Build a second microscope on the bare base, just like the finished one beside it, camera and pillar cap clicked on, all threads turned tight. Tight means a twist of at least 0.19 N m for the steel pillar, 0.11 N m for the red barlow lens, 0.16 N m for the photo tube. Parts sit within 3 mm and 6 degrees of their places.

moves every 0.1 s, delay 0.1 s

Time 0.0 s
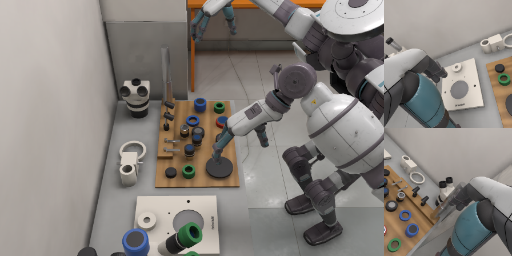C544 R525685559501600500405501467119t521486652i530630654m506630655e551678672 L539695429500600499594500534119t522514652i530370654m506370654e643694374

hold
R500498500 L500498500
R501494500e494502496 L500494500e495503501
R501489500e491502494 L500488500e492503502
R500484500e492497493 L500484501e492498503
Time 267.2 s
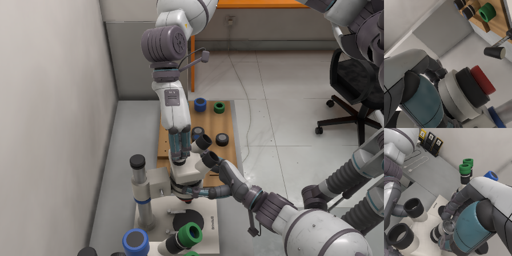C544 R496679418499600498511498401030t521533654i534583655m509582655e534606546 L503708417401489503497500400082t521492653i533391655m509390654e612658305

Rt500493499i500507499m500508499
Rt500495499i500505499
Ri500502500m500503500
Rm500500501
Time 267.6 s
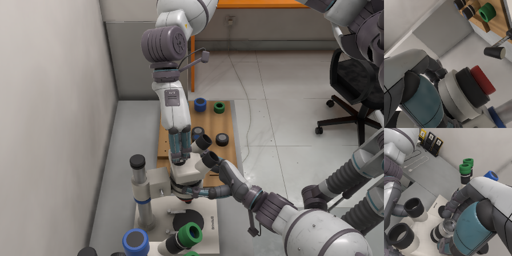C544 R496679418499600498511498401042t521527653i534589655m509590654e534606546 L503708417401489503497500400082t521492653i533391655m509390654e612658305

Ri500499500
R500500500500494500500m500499500
R500500500500484500500
R500500499501471500500
R499500499502459500500
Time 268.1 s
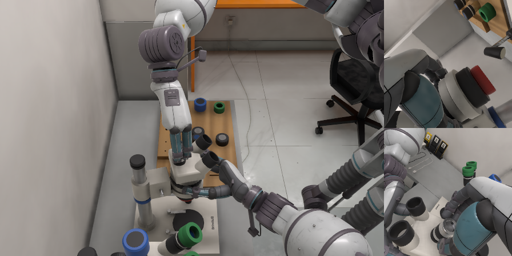C544 R496679418499600498525498403041t521527653i534588654m509589654e531614543 L503708418401489503497500400082t521492653i533391655m509390654e612658305

R499500498502451500500
R500501498502449500500
R501500498502449500500
R501500498502449501500
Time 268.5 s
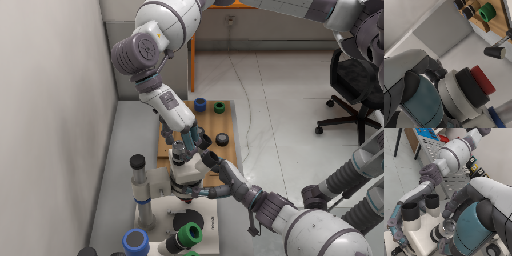C544 R496679417499600498581500441041t521527653i534588654m509589654e526625523 L503708417401489503497500400082t521492653i533391655m509390654e612658305

R501500499503448501500e505503435
R501499499503448501500
R501498498503451501500e511492445
R501499498503455501500e517473453
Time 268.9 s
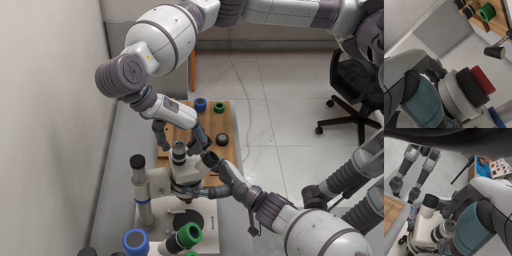C544 R496679417500600498600501510041t521527653i534588654m509589654e529626500 L503708417401489503497500400082t521492653i533391655m509390654e612658305

R501499500503457502500e523453459
R500498501502455502500e526449464
R500499501502451502500e522460474
R500498500502449501500
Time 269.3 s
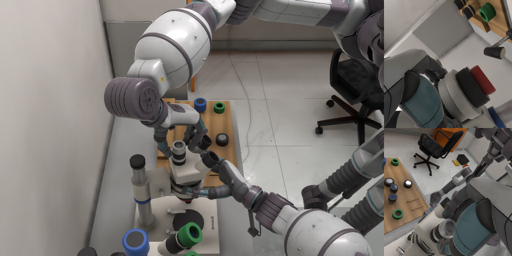C544 R496679417499600499574501567041t521527653i534588654m509589654e538609486 L503708417401489503497500400082t521492653i533391655m509390654e612658305

R500500501502449501500e503488503
R500499501502449501500e496496517
R500499501501448501500e490503526 Le500499500
R500499500501448501500e487507532
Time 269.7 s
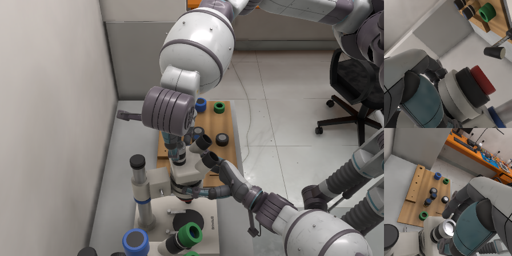C544 R496679417500600500510500599041t521527653i534588654m509589654e537607491 L503708417401489503497500400082t521492653i533391655m509390654e612658305

R500499500501449502500e489501535
R500500500501449502500e490502540 Le500500500
R500496500500449501500e492499544
R500500501500449500500e496492546
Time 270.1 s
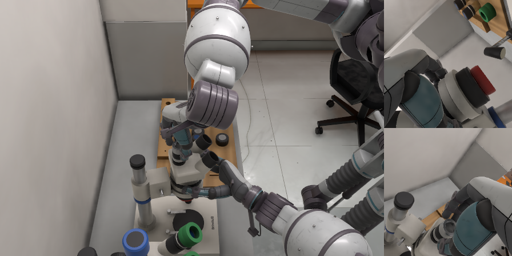C544 R496679417499600500441499581041t521527653i534588654m509589654e533608507 L503708417401489503497500400082t521492653i534391655m509390654e612658305

R500500501500448501500
R500499501500448501500e496502554
R501500500500450500500
R500500501499460500500
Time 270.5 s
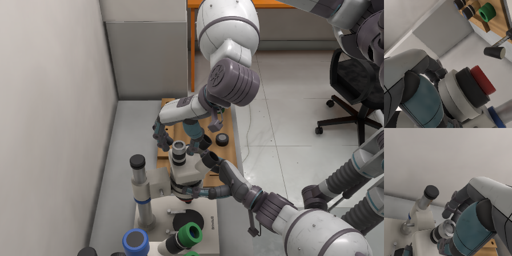C544 R496679417499600501402499521041t521527653i534588654m509589654e531608527 L503708417401489503497500400082t521492653i533391655m509390654e612658305

R500499501499472501500
R500499500499485500500
R500499499499494500500
hold
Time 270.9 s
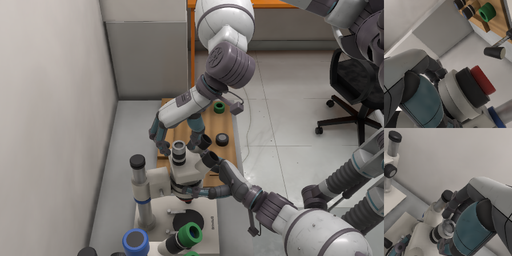C544 R496679417499600500401499487041t521527653i534588654m509589654e531610535 L503708417401489503497500400082t521492653i533391655m509390654e612658305

hold
Ri500499500m500498500
Rt501504500i500495500m500495500
hold
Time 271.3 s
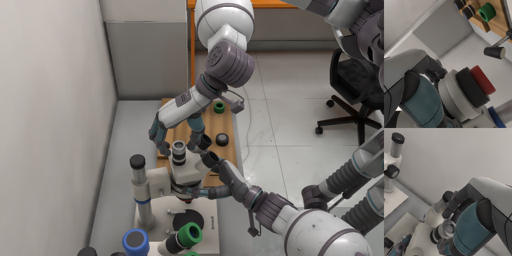C544 R496679417498600500401498486040t521527653i534588654m509588654e531610536 L503708417401489503497500400082t521492653i533391655m509390654e612658305

Ri500495500m500495500
Rt500503500i500495500m500495500
Ri500495500m500495500
Rt500503500i500495500m500495500
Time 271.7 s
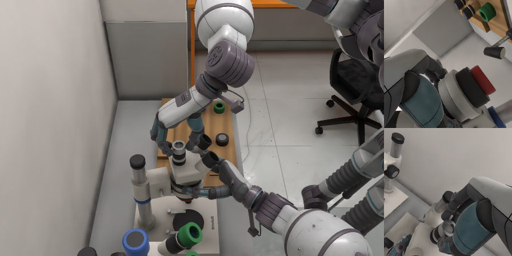C544 R496679417498600500401498486030t521531653i534581655m509581654e531610536 L503708417401489503497500400082t521492653i533391655m509390654e612658305

Rt500499500i499500500m500499500
Rt500505499i499498499m499498499
Rt501512497i499495498m499495497
R501501500500502500500t501516497i499492498m499493497
R500500500500511500500
R500500500500523500500t501515497i499492498m500493498
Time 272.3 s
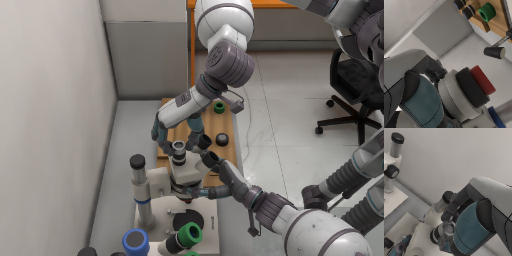C544 R496679417498600500401498489026t521533653i533579654m509579654e531610534 L503708417401489503497500400082t521492653i533391655m509390654e612658305

R500501500500536500500m500492498
R500501499499546500500
R500501499500550500500
R500501499500551500500
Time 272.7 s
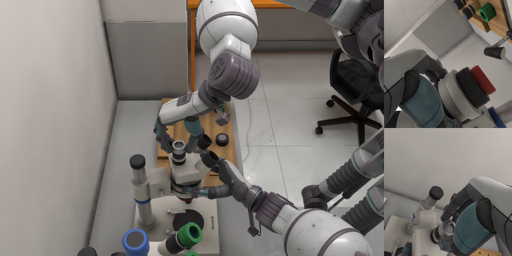C544 R496679417499600499409499541025t521533653i534579654m509579654e531608517 L503708418401489503497500400082t521492653i533391655m509390654e612658305

R500501499500552500500
R500501499500552499500e504511456
R500501499500551499500e510497457
R500501499500551500500e516484459
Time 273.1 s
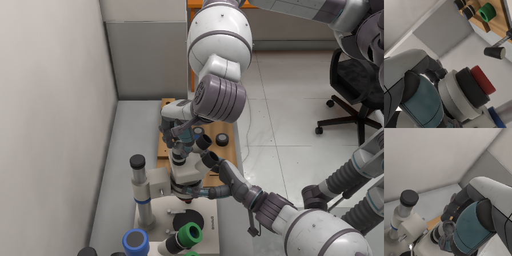C544 R496679417499600499460501592025t520533653i534578654m509579654e533611499 L503708418401489503497500400082t521492653i533391655m509390654e612658305

R501501499500551500500e517482461
R500501499500551499500e514488468
R500501499499551499500e509497476
R499501500499551500500
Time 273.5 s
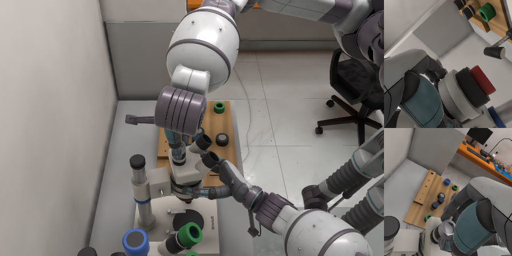C544 R496679417498600500531501595025t521533653i534578654m509579654e539606486 L503708417401489503497500400082t521492653i533391655m509390654e612658305

R499501500499551500500
R499501500498551499500e481533519
R500501500498551499500e475544535
R499501501498552499500e476540543
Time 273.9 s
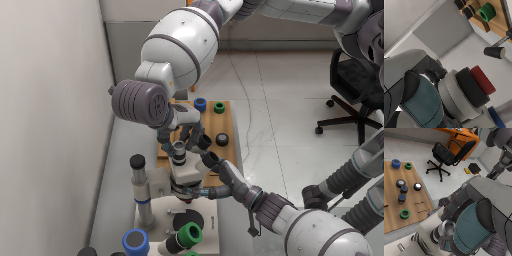C544 R496679417498600500586502550025t521533653i534579654m509579655e533617492 L503708417401489503497500400082t521492653i533391655m509390654e612658305

R499501501498552499500e482527548
R499501500497551499500e486518554
R499500500497551500500
R499500500497552500500
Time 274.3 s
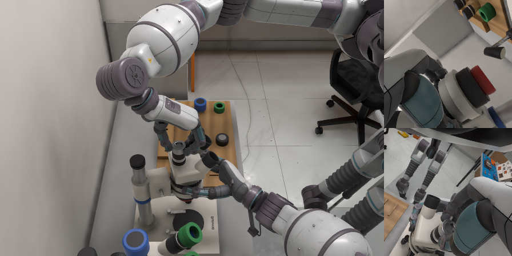C544 R496679417498600501598502480025t521533653i534579654m509579655e527624513 L503708417401490503497500400082t521493653i533391655m509390654e612658305

R499500501497552500500
R499500501497551500500t503515496
R499500500497551500500
R499500500497549500500e515464545
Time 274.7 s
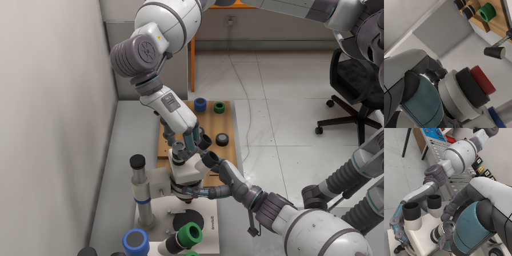C544 R496679417499600502559502420025t521533653i534579654m509579654e529617535 L503708418401489503497500400082t521492653i533391655m509390654e612658305

R500500500497540500500e517459530
R500500500497528501500
R500500500498515501500
hold
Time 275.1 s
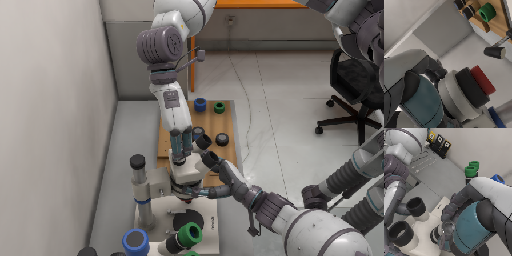C544 R496679417499600500512500401025t522533653i534579654m509578654e534603543 L503708418401489503497500400082t521492653i533391655m509390654e612658305

hold
hold
Rt500508499i499496499m500497499
Rt500499500i500499500m500499500
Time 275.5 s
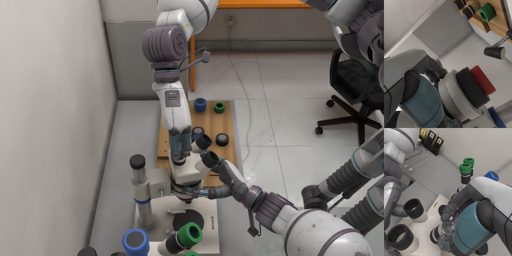C544 R496679417499600500511500401027t522532653i534579655m509579655e535603543 L503708418401489503497500400082t521492653i533391655m509390654e612658305

Ri500501500m500501500
hold
Rt500500499i500501500m500501500
Rt500499500i500501500m500501500
Rt500495500i500505500m500506500
Rt500494500i499509499m500510499
Rt500496501i500508500m500508500
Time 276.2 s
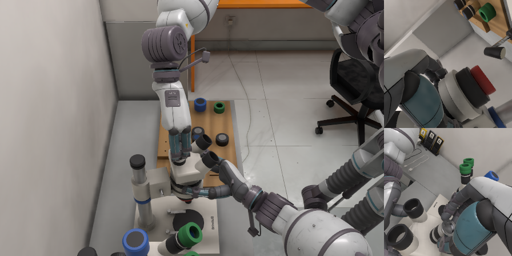C544 R496679417499600500511500401037t522527653i534585654m509585655e535603544 L503708418401489503497500400082t521492653i533391655m509390654e612658305

Rt499500500i500504500m500503500
R500500500500495500500
R500500500500484500500i500499500
R500501500501470500500t500501500
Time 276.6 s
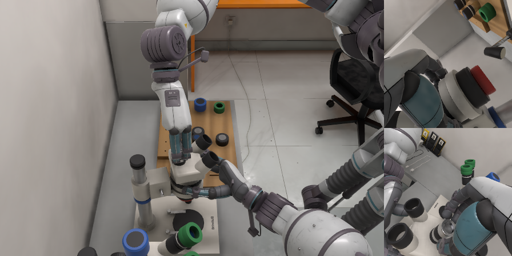C544 R496679417498600499520500402041t521527653i534589654m509588655e533607543 L503708417401489503497499400082t521492653i533391655m509390654e612658305

R499502500502459500500
R500501499502452500500
R500501498502449499500
R501500498502448500500
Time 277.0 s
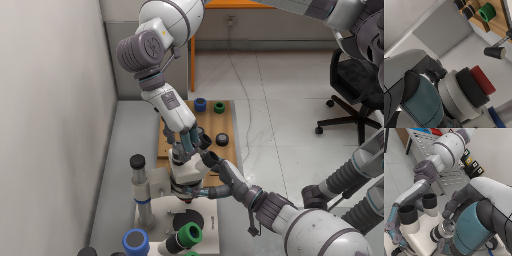C544 R496679417498600499575501433040t521528653i534588654m509588655e527621528 L503708418401490503497500400082t521492653i533391655m509390654e612658305

R501500499502448500500
R501500499503448500500e506504438
R501501499503449500500
R501500499503450501500
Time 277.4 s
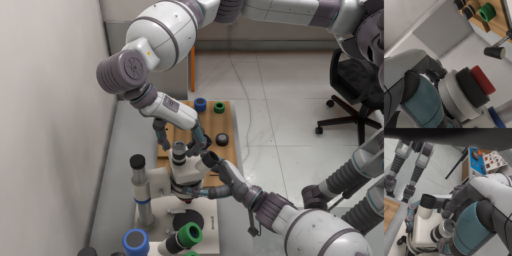C544 R496679417499600498600501501040t521528653i534588654m509588655e528625505 L503708417401489503497500400082t521492653i533391655m509390654e612658305

R501500499503452501500e516478454
R501500499503454501500e524455456 Lt502473498i500513500
R500498500503452502500e527449462
R500498500502450502500e522460473
